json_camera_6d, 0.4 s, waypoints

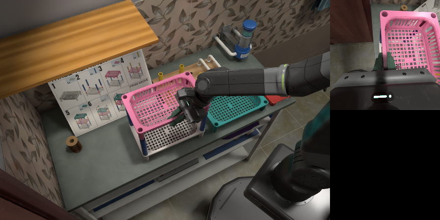R 26 37 883, -58 55 60, -41 -84 36, 10. Camera 1000, -2 -55 -83
{"arm": {"position": [0.026, 0.037, 0.883], "rotation": [-0.697, 0.037, -0.716, -0.415, -0.836, 0.360], "gripper": 0.010}}

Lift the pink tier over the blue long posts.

{"arm": {"position": [0.026, 0.041, 0.888], "rotation": [-0.696, 0.039, -0.717, -0.414, -0.838, 0.356], "gripper": 0.001}}
